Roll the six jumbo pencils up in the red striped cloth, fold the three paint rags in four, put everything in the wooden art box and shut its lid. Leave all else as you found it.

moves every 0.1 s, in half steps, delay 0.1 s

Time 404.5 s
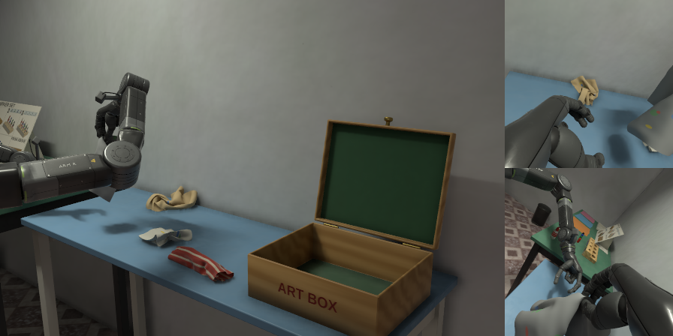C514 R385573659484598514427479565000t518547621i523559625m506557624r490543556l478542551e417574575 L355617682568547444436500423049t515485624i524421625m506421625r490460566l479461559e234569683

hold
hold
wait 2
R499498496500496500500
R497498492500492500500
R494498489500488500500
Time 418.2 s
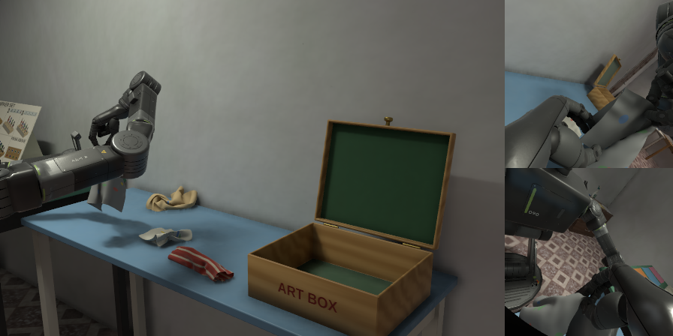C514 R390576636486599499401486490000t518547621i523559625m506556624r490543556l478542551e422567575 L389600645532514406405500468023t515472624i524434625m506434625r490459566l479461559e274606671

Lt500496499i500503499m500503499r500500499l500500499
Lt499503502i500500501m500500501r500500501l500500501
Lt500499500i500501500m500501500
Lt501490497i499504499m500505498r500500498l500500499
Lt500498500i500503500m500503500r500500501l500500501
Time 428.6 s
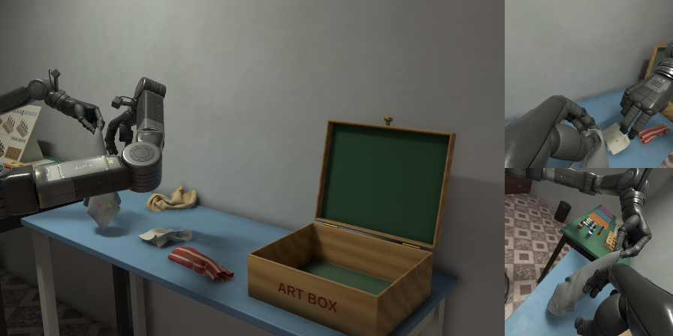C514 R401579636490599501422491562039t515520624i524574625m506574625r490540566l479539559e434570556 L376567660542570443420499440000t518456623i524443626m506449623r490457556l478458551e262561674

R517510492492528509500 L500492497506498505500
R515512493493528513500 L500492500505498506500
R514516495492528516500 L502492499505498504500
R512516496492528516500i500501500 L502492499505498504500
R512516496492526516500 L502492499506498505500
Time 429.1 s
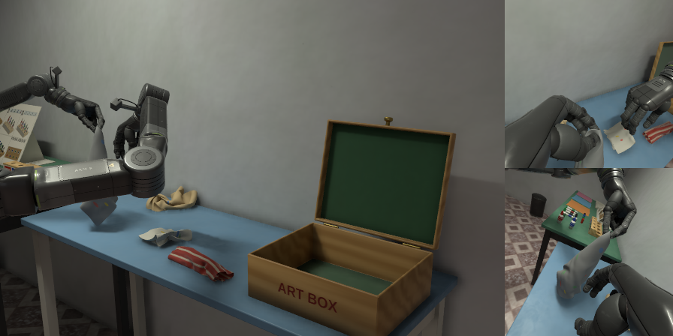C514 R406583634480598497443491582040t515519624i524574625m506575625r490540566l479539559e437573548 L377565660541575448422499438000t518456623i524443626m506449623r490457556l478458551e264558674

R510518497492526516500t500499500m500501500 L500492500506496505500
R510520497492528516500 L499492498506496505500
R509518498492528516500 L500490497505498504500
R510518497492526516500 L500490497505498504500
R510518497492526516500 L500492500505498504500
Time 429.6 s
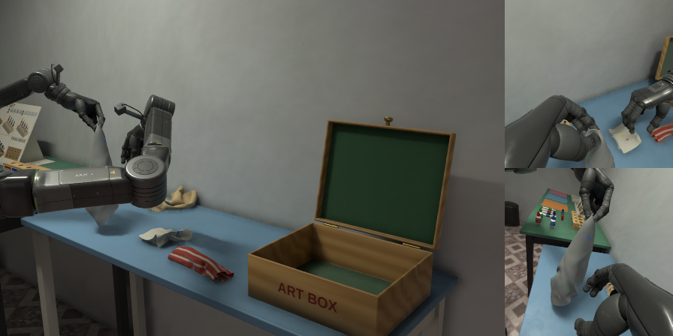C514 R408588634465594496465491593042t514518624i524575625m506575626r490540566l479539559e439577542 L377564661539579452423499436000t518456623i524443626m506449623r490457556l478458551e266555673

R510520497492528516500e506508475 L500492500506496505500
R509520495492528516500i500501500 L502492499506498505500
R509518495492526516500 L500492497505498506500
R508518497492526516500 L500492497504498505500
R509520498491528515500 L500492500505496504500
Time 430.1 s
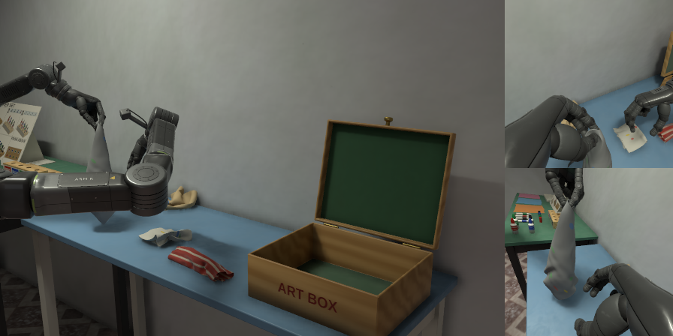C514 R410593633452588500489494599043t514518624i524576625m506575626r490540566l479539559e440580536 L377563661536583457425499434000t518456623i524443626m506449623r490457556l478458551e268552673

R506520498492528516500t501499500m500501500 L500492500505496504500
R504522499495526516500 L500492500506498505500
R502522499499526518500t500499500 L499492498506498505500
R502526499504526518500 L499492498506498505500
R500526497506526518500 L500492497505498504500
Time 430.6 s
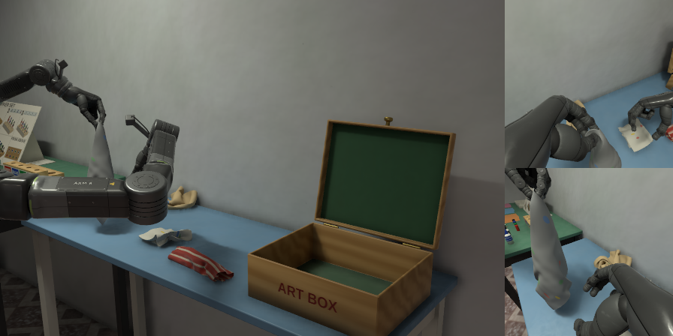C514 R411599634440580509513499599044t515517624i524576625m506576626r490540566l479539559e441584529 L378561661534586462426499432000t518456623i524443626m506449623r490457556l478458551e270549672

R497526500509526518500 L502492499505498504500
R496526501508526519500 L500492500505496504500
R497528502508526519500 L500492500506496505500
R497528502509526518500e497512470 L499492498506498505500
R494530502509526518500 L500492500506498505500
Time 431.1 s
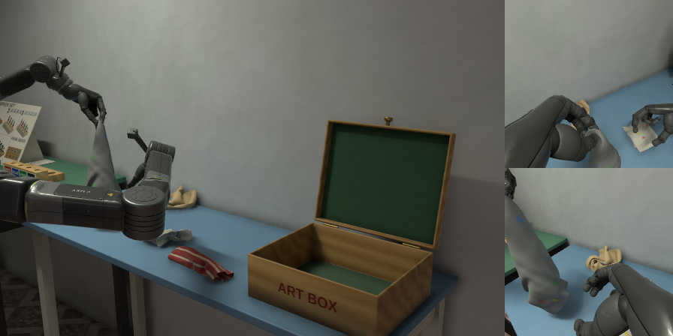C514 R411605635432568528535497594044t515517624i524576625m506576626r490540566l479539559e440589520 L378560662531589467428499430000t518456623i524443626m506450623r490457556l478458551e272547671

R493530501508526519500 L500492500505498504500
R493528501508524519500 L500494500505498504500
R494528502509524518500 L499494498505498504500
R494526502508524517500 L499492498504496505500
R493522501507520515500 L499492498504496505500
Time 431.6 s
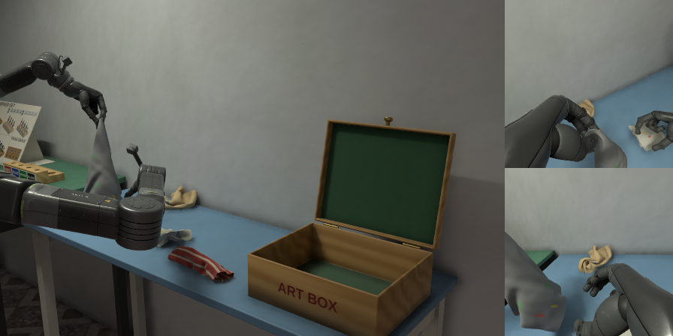C514 R410612636430555545553498585044t515517624i524576625m506576626r490540566l479539559e439591515 L378559662529591471429500429000t518456623i524443626m506450623r490457556l478458551e274544670

R494516499504516512500
R496510501503510508500 L500496500504500502500
R497504500502506503500 L498496501
R497500500 Le498492497
hold
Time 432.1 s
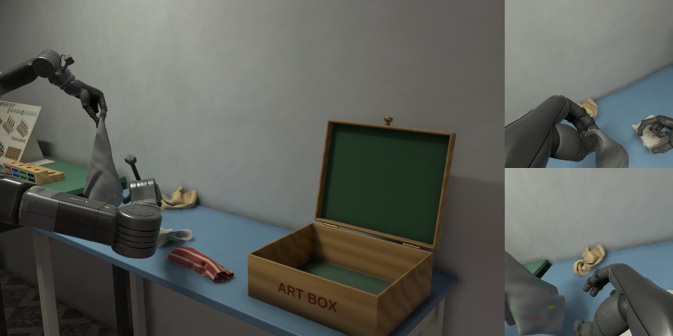C514 R409616637432547556563500577044t515517624i524576625m506576626r490540566l479539559e438595513 L379558662527593474430500428000t518456623i524443626m506450622r490457556l478458551e275543669

hold
hold
hold
hold
R497496502 L496498498
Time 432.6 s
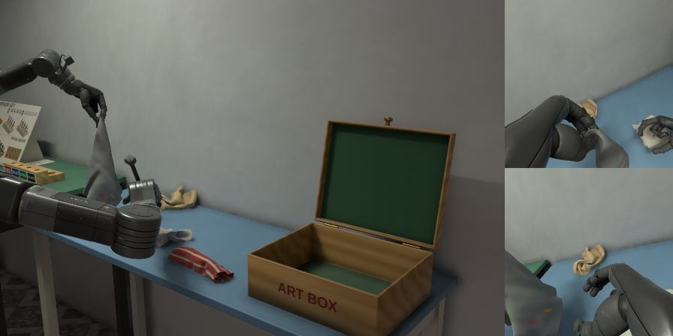C514 R409616637432547556564500577044t515517624i524576625m506576626r490540566l479539559e438595513 L379558662527593474430500428000t518456623i524443626m506450622r490457556l478458551e275542669

L494498499
hold
hold
hold
hold
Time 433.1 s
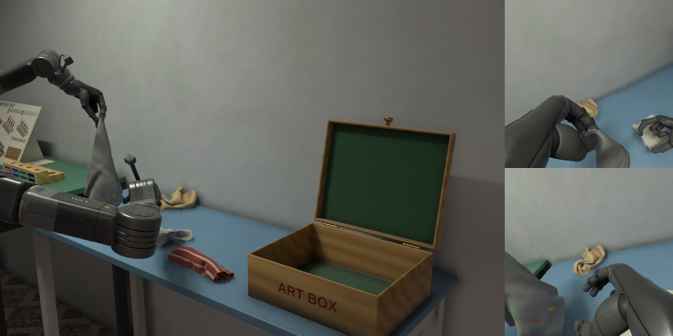C514 R409616637432547556564500577044t515517624i524576625m506576626r490540566l479539559e438595514 L378558662527593474430500428000t518456623i524443626m506450622r490457556l478458551e274542669

hold
hold
hold
hold
hold
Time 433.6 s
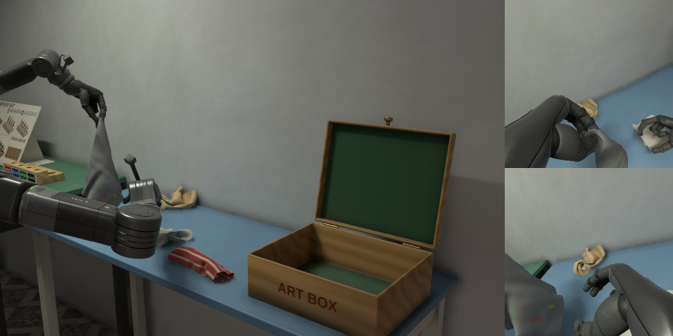C514 R409616637432547556564500577044t515517624i524576625m506576626r490540566l479539559e438595514 L378558662527593474430500428000t518456623i524443626m506450622r490457556l478458551e274542669

hold
hold
hold
hold
hold
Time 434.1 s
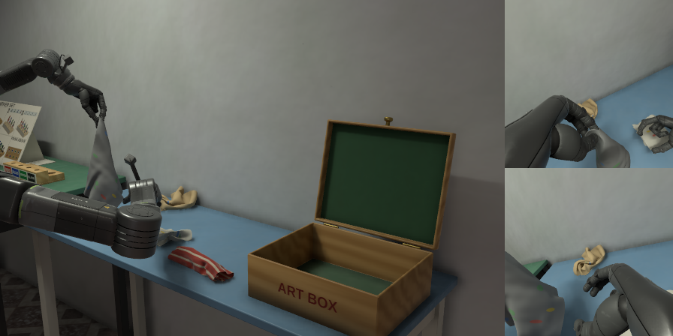C514 R409616637432547556564500577044t515517624i524576625m506576626r490540566l479539559e438595514 L378558662527593474430500428000t518456623i524443626m506450622r490457556l478458551e274542669

hold
hold
hold
hold
hold
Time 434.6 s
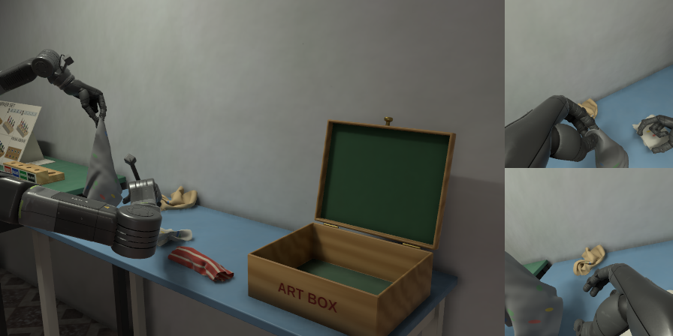C514 R409616637432547556564500577044t515517624i524576625m506576626r490540566l479539559e438595514 L378558662527593474430500428000t518456623i524443626m506450622r490457556l478458551e274542669

hold
hold
R497498500500498500500 L499498498500504500500
R497498500501496502500 L498498497500510500500
R498498501500494503500 L495498496502518499500
R500498503500494503500 L494498495502522499500
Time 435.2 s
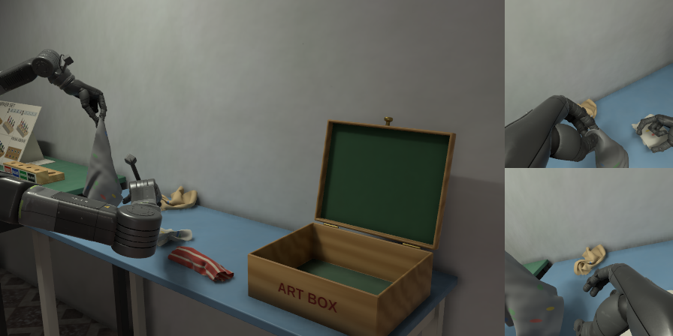C514 R409616637431546555562500578044t515517624i524576625m506576626r490540566l479539559e438594514 L378558662525593473427500431000t518456623i524443626m506450622r490457556l478458551e274543669

R498498504501492504500 L494498495502524499500
R500498503502492503500 L494500495500526500500
R500498503502492503500 L494500495502524499500
R500498503502492503500e502502509 L494498495502524499500
R497498502501492504500 L494498495502524499500
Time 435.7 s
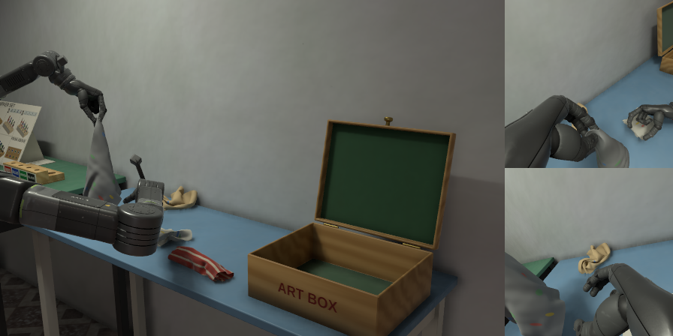C514 R409616638426544551558501582044t515517624i524576625m506576626r490540566l479539559e438594515 L377559661520593470416501446000t518456623i524443626m506450622r490457556l478458551e274546671

R500498503500492503500 L494498495500526500500
R500496503501492502500 L495498494502526499500
R500498503502492503500t500501500m500499500 L495500494503526500500
R498498501502492503500 L495500494503524500500e507508502
R500498503501492504500 L495500494500524500500e508504501
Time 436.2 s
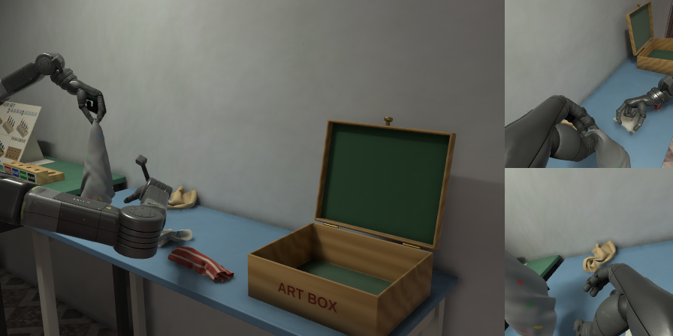C514 R409616639421541546551502586044t515518624i524576625m506576626r490540566l479539559e438598517 L376559660513594467405502468000t518456623i524443626m506450622r490457556l478458551e276550672

R498498504501492504500 L495498494500524500500
R498500504501492504500 L494500495502526499500
R500496503502492503500 L494498495502526499500
R498496501502490503500i500499500 L492498493502524499500
R498496501502490503500 L494498492503524500500
